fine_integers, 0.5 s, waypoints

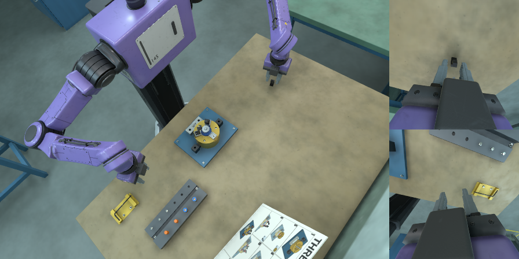R 358 -400 133, 0 0 -100, 46 -89 0, 40. L 466 258 49, -1 0 -100, -96 -27 1, 32. Base. Camera 715 -342 898, -38 22 -90, 74 66 -15
35805,-40030,13303,30534,7364,6,3970,46556,25836,4879,25025,-18903,-100,3228,0,0,0

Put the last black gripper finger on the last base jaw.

35776,-40047,13305,30544,7390,-9,3970,46550,25863,3434,25037,-18905,-70,3228,-7,0,-1
